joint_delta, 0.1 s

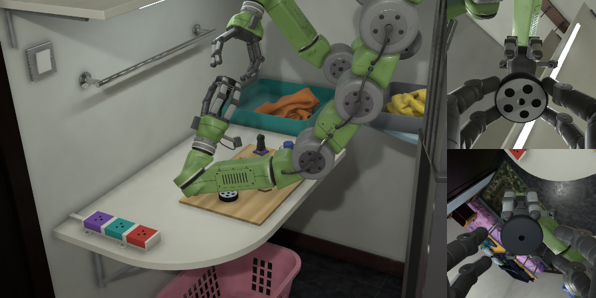R joints -2 -29 82 91 158 153 -60, 432 -32 1212, 27 62 -73, -82 -25 -52, 71, tips 18 -43 146, 18 43 146, -18 43 146, -18 -43 146. L joints -5 17 4 59 -100 143 -9, 445 1 1175, -27 -62 73, 50 -74 -44, 42, tips 19 28 146, 18 -30 146, -18 -29 146, -18 30 146. Torso joints 804. Base. Camera 233 1407 1697, 14 -89 -44, -99 -14 -4

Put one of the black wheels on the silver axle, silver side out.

R497503495501502496504498t500503497i500498497m500498497r500502497 L500500500500500499500485t499484495i501525492m501525492r501475492 B500500500
